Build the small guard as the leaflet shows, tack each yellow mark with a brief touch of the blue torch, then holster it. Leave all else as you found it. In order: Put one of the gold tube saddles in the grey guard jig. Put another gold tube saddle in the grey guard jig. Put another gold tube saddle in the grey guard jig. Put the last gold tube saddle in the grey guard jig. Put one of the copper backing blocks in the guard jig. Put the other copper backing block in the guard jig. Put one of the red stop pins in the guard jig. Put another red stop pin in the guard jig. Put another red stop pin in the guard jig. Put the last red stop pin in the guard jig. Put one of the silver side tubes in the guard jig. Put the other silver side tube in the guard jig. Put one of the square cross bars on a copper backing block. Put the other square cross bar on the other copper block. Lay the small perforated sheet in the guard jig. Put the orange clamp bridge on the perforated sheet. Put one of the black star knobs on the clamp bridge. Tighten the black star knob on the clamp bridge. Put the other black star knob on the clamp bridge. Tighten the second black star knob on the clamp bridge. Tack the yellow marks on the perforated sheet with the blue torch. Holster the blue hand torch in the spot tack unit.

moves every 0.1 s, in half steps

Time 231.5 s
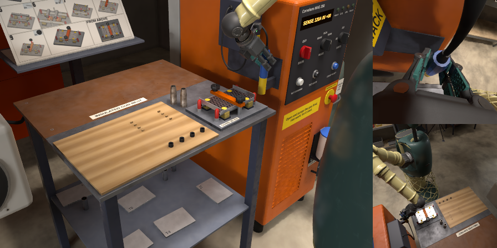C531 R575626571561571535551499414031e624502530

hold
hold
hold
hold
hold
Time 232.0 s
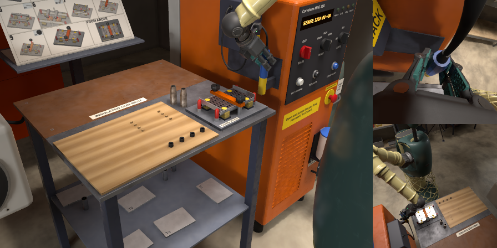C531 R575626571561571535551499414031e624502530

R498498499
hold
hold
hold
R499462497e516486484
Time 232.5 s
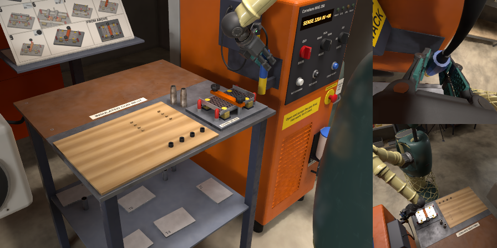C531 R575625571561571535551499414031e624502530

R499426497e532472471
R499398497e543464461
R493390496e533464457
R456416487e488474468
R415448480e437486480
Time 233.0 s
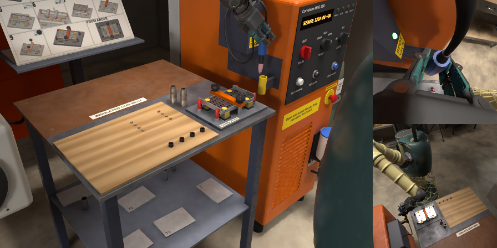C531 R568601569561571535551499414031e631494521

R391482476e404498489
R389508472e396510498
R404534475e398520504
R421554481502500501500e410528509
R450558488e436528513
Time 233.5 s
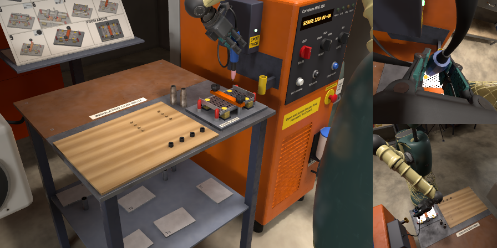C531 R542608563562570535550499414031e604497520

R478550493e465522513
R498528496e487510508
R501508498
hold
hold
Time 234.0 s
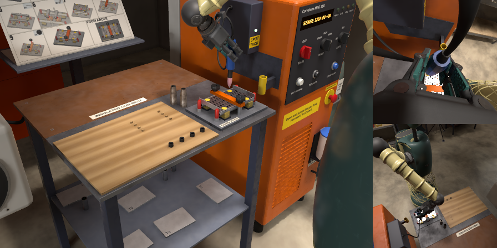C531 R541613563561570536550500414031e599500522

hold
hold
hold
R499502497
R501508496
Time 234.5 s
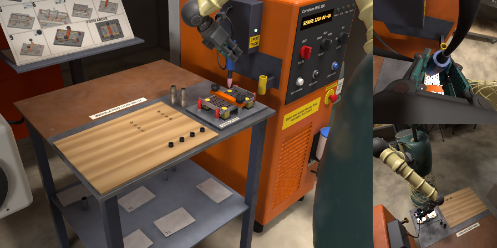C531 R541614563561570536550500414031e599500522

R499512497
R498512499
R498508499
R501504498
R501502498
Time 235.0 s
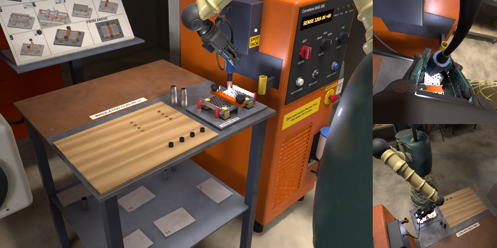C531 R541617563561571536550500414031e598501522

R501498498
R500492500
R502482497
R517476478e526486493
R533476457e538478489
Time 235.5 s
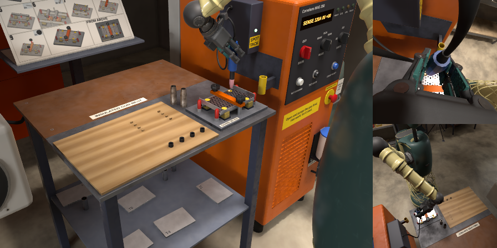C531 R544614560561571536551500414031e600499521

R547484440e544472481
R555494431e543472478
R546506442e531482487
R531514461
R515518481
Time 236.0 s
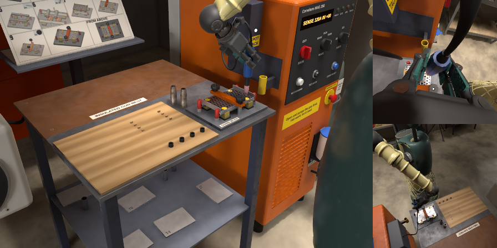C531 R555614546561570536551500414031e609493517

R504516493
R499510497
R498506499
hold
R498500499
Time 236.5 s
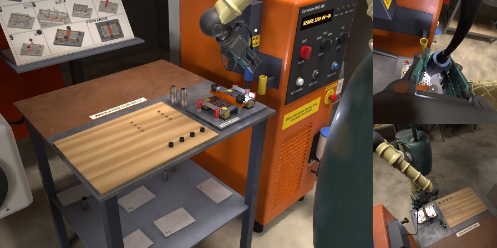C531 R555617546562570536550500414031e608494517

R500492500499500502500
R500484500
R501474498e515494496
R499472497e515494496
R499482497
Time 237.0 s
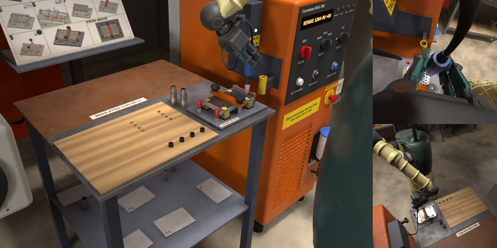C531 R555612546561571535550500414031e611492517

hold
hold
hold
hold
R484478499
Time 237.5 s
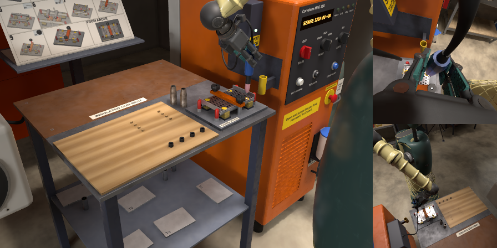C531 R555611546561571535550499414031e611492516

R465458498e488492485
R437460494e464498486
R415474494e436506488
R403494498e419516492
R404506496e413524493
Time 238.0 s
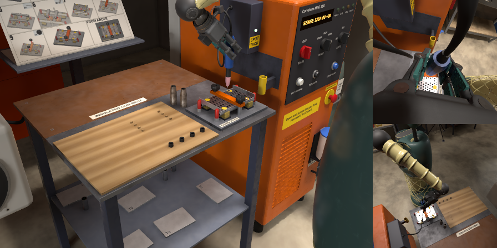C531 R534605545562571535550499413031e599493513

R411522496e414530496
R421534496e421534500
R445540497e440530503
R472540498e462524506
R492530497
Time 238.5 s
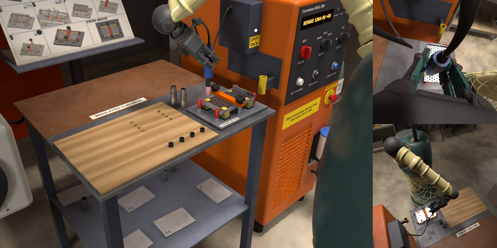C531 R519615544561571535550499414031e579502513

R498518499
R500510500
R501506498
R501502498
hold
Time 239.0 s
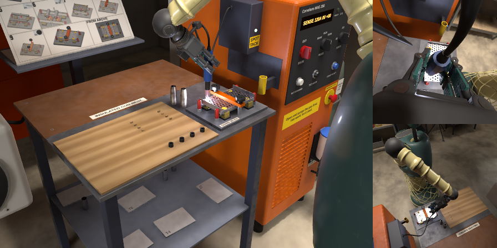C531 R519617544561571535550500414031e578502513

R500492500
R502482497
R517476478e522484493
R533476457e532474488
R549482441e537468481
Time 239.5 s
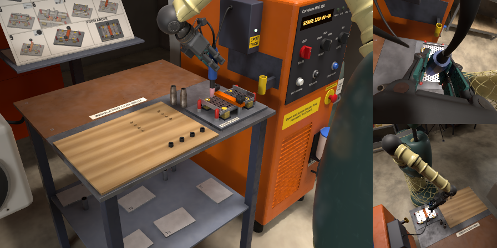C531 R524613538561571536551500414031e583498512

R555492431e535470480
R546506442e522480486
R531514461e507492493
R515518481e497502501
R503516495
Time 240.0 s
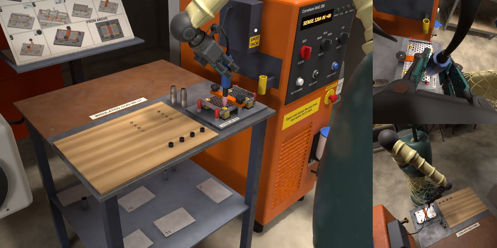C531 R533616527561571535550500414031e588494509

R498510499
R499506497
hold
hold
R500492500
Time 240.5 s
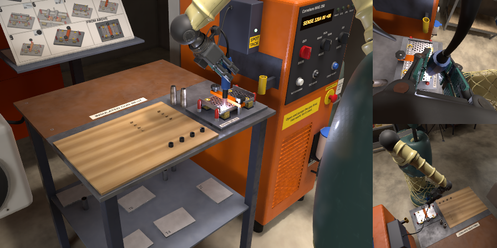C531 R533617527561571535550500414031e587494509

R500482500
R500474500
R499474497e514492497
R499482497
R500494500
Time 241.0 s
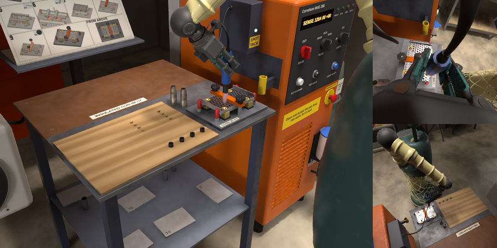C531 R533612527561571535550500414031e590492508

hold
hold
R506474506
R516450516e540484498
R541444539e568484509
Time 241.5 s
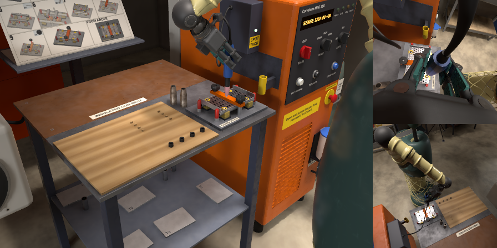C531 R538604532561571535550500414031e599490508

R564450567e584488518
R575464582e588494523
R579476584e584500525
R580486585e582506525
R580492585e579510526
